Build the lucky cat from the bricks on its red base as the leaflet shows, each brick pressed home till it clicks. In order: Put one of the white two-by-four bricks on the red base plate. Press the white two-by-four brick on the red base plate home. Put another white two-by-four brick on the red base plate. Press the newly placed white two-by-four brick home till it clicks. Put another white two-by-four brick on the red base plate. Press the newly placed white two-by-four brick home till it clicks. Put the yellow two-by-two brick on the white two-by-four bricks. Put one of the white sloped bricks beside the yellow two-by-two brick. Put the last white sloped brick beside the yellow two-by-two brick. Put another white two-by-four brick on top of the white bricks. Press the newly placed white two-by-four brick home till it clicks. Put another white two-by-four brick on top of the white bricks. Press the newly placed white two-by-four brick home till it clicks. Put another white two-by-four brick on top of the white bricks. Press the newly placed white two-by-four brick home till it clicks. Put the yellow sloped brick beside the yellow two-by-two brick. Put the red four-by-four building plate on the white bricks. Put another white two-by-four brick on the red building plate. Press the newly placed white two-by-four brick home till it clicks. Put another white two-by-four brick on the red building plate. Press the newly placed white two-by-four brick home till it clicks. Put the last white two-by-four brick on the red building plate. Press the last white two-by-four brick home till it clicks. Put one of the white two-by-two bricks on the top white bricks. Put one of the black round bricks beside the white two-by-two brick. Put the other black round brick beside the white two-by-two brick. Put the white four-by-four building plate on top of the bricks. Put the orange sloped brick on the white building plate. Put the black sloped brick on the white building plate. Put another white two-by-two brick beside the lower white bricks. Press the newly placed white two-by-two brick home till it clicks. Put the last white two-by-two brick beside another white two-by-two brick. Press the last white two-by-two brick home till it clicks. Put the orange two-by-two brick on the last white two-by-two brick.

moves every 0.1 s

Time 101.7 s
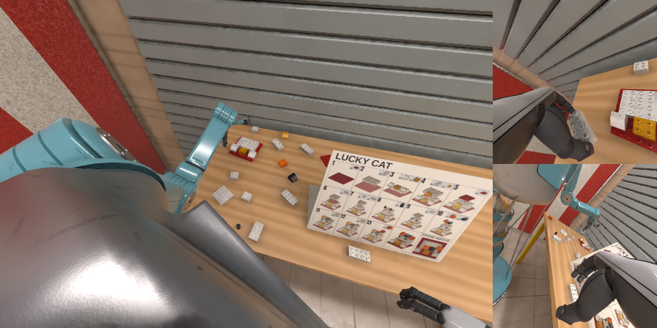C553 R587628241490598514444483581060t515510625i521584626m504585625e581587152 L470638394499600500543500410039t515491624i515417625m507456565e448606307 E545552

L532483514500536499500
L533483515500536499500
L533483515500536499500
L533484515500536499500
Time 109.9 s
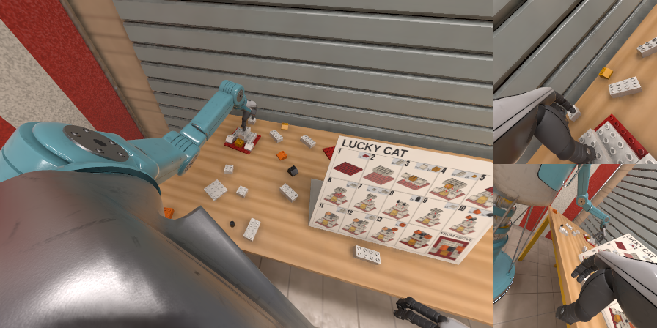C553 R583627237490598514444483581060t515510625i521584626m504585625e582581146 L499631410500600500454500411048t515497624i515410625m507457574e450590328 E545552

L499511499
L499514499t500498500
L499516499t499497501
L498519498t499496501
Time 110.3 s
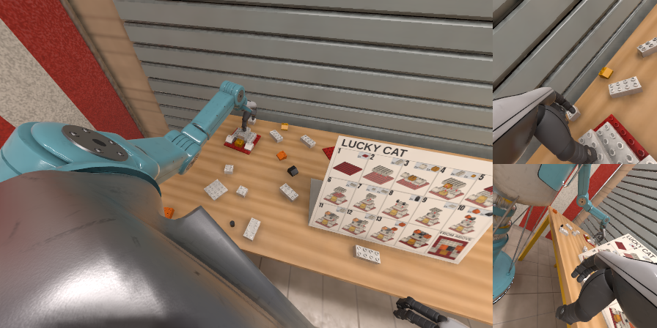C553 R583627238490598515444482581060t515510625i521584626m504585625e582581146 L499632411500600499454499411050t516499624i515410625m507457574e451589329 E545552

L498521498t499495501
L498524497
L499526496t499494501
L496526496t499493501
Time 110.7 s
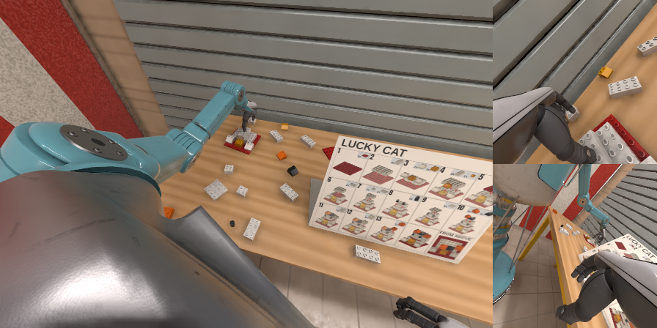C553 R583628238490598515444482581060t515510625i521584626m504585625e582581147 L499632412500600498454498411050t514499624i515410625m507457574e452589330 E545552

L494526498t500492501
L494526498t500492501
L496525497t499491501
L498519496t498490501
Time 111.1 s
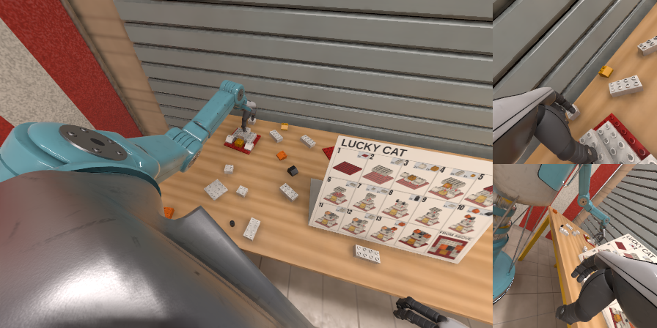C553 R583628238490598515444482581060t515510625i521584626m504585625e582581146 L498632412500600497454497411050t516498624i515410625m507457574e452588330 E545552

L499512496t498490501
L500505497t498490501
L500498498
L500492499
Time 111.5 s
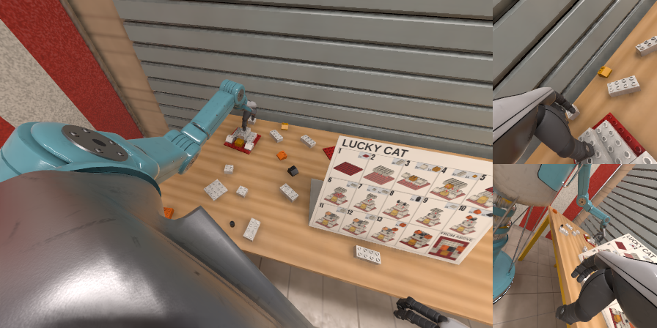C553 R583627237490598514444483581060t515510625i521584626m504585625e582581145 L498631410499600498454498411041t514490625i515410625m507457574e450589328 E545552

L499488500t500498500
L500491500t501505499
Lt501506499
Lt501506499
